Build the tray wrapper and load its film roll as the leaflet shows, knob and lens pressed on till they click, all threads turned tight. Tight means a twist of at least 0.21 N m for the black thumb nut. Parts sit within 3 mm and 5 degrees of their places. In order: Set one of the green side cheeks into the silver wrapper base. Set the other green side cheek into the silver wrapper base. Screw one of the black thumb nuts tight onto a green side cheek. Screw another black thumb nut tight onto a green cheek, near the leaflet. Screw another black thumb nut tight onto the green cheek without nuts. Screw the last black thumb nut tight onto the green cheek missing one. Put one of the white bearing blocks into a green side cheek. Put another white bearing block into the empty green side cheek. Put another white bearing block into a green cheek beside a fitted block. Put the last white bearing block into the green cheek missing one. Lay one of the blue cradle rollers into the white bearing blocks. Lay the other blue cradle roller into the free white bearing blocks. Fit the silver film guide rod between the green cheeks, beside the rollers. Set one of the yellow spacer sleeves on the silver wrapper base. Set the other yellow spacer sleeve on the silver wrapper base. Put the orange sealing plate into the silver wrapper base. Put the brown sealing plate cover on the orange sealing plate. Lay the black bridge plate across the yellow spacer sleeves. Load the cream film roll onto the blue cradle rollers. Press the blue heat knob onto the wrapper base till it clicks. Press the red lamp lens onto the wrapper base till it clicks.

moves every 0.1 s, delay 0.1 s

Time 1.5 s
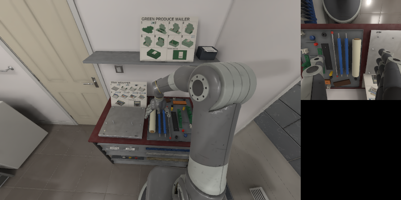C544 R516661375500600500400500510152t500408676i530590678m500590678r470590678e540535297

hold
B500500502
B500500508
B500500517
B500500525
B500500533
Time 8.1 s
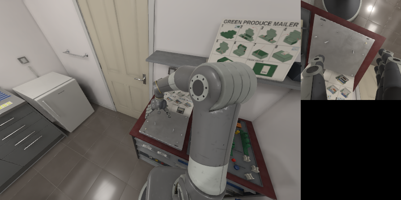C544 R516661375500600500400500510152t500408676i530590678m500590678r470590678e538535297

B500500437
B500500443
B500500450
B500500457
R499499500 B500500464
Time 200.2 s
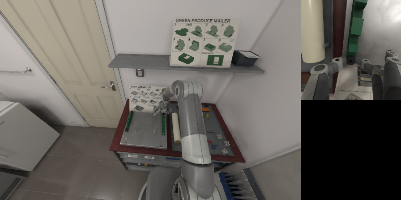C544 R536707414498600498400498501020t500476675i530607671m500520677r470597676e544574340

hold
hold
R500500498500516500500
R499500498499530500500t500507498m500488496r500499500
R499500499499525499500t500502500m500496499
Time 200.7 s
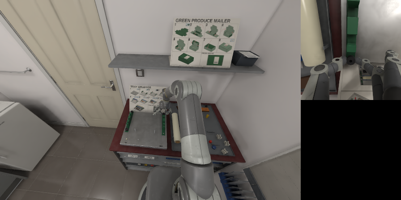C544 R536707414498600499402498517020t500476675i530607671m500520677r470597676e544574340

R499501499500512499500t500499500m500501500r500501500
R499501498500487500500t500498500m500502500r500501500
R499500498500463501500t500498500m500502500
R500500499501454501500
R500500500501453501500e514501500
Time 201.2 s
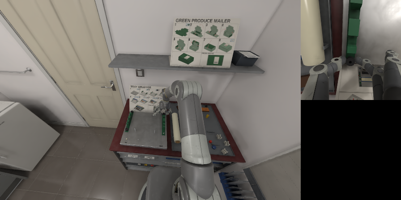C544 R536707414498600498400498497026t500473676i530607671m500523678r470597676e544574340

R500499500501453501500t500500499
R500500500501455501500t500499500i500516487m500501500r500528481
R500500500501469500500t500504499m500495499r500526482
R500500500500487500500t500509498i500510492m500488496r500514490
R499500500499514500500t500513496i500501499m500482493r500496503
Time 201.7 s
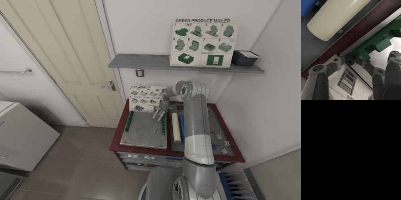C544 R536707414499600499428498430025t500473675i530617664m500521677r470619662e551575340

R499500500499537500500t500513496i500496503m500483494r500492506
R499500501500546499500t500513496i500495504m500483494r500492506
R499500501499548499500i500496502r500492505
R500499501499548499500i500498501r500492505
R500500501499545499500t500510497m500487495r500495503
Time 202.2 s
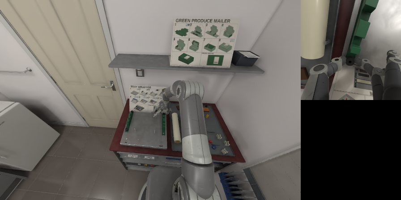C544 R536707414498600498400498496021t500475675i530609669m500520677r470609669e546574340

R500500500500531500500t500503499m500495498r500502499
R501500500500513500500t500499500i500499501m500501500r500505497
R502500500500486500500t500498500m500501500e501500500
R501500500501463500500i500501500
R500500499501454501500i500502499
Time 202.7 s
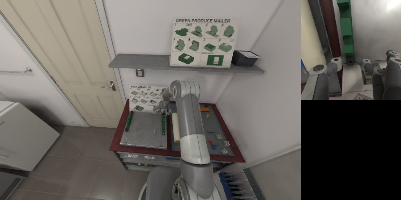C544 R536707414498600498401498516026t500473675i530609670m500522677r470610668e542574340

R501500499501452501500
R500500500501452500500
R500500500501455500500t500503500i500515488m500502501r500514489
R500500499500469501500t500502500i500514489m500497500r500513490
R499500499500487501500t500507498i500508494m500490497r500505496
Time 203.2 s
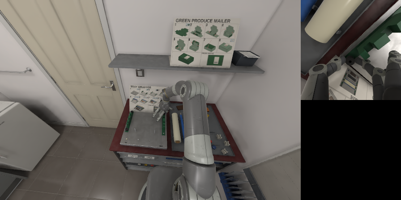C544 R536707414499600499425498434026t500473676i530617663m500522677r470617663e551575340

R499500500500514500500t500512496i500497503m500482493r500492506
R498500500499537499500t500512496i500491507r500492506
R499500501499547499500t500513496i500491507m500483494r500492506
R499499501499548499500i500493505m500484494r500492505
R500499501500547499500t500513496i500497502r500492505
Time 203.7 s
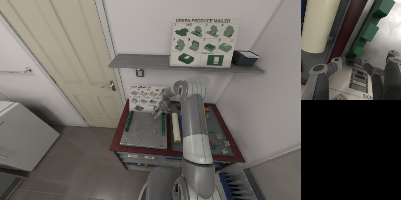C544 R536707414498600498402498478021t500474675i530611668m500519677r470612667e548575340

R500500501500545499500t500510497m500487495r500495503e482498499
R500499501499531500500t500503499i500503498m500496499r500502499
R501499500500513500500t500499500i500504497m500501500r500505497
R501500500500486500500t500498500m500502500r500505497
R501500499501463500500
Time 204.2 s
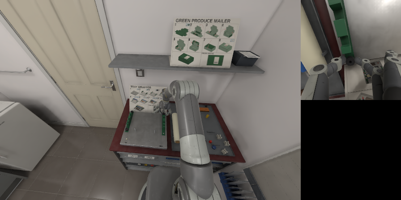C544 R536707414498600499405499530024t500473675i530607671m500521677r470610668e541574340

R501500499501454501500
R501500499501452501500
R500500500501452501500t500501500
R500500500500456500500t500499500i500519485m500501501r500513490e511502500
R500500500500469500500t500505499i500517487m500494499r500510492
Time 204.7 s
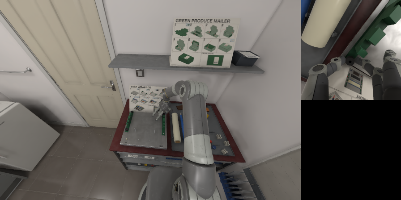C544 R536707414498600499416498445026t500472676i530606671m500521677r470612667e550575340

Rt500510497i500511492m500486495r500500499
R500500500500514500500t500513496i500499500m500482493r500493506
R499500500500537500500i500494505r500492506
R499500500499547499500t500512496i500492506m500483493r500492506
R500499500499548499500i500492505m500483494
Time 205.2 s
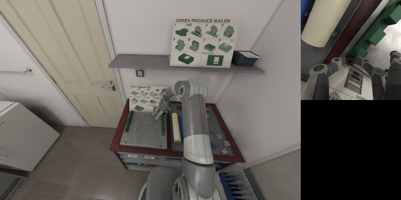C544 R536707414498600499408498460021t500475675i530615665m500519677r470613667e550575340

R500499500499547499500i500493504
R500499500499544499500t500509497i500498502m500487495r500503498
R501500500500531500500t500503499i500503499m500495498r500503498
R501500499500513500500t500499500i500504498m500501500
R501499499500486500500t500498500m500501500
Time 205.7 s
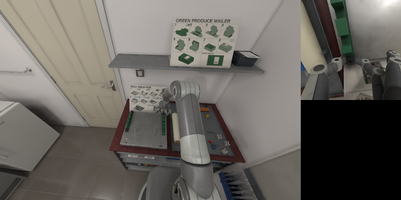C544 R536707414498600499406499533022t500475675i530610669m500520677r470604673e542574340

R500500499501463500500t500498500i500501499e509500500
R500500499501454501500
R500499499501452501500
R501500500501452501500i500503498
R500500500501456500500t500499501i500517487m500501501r500519486
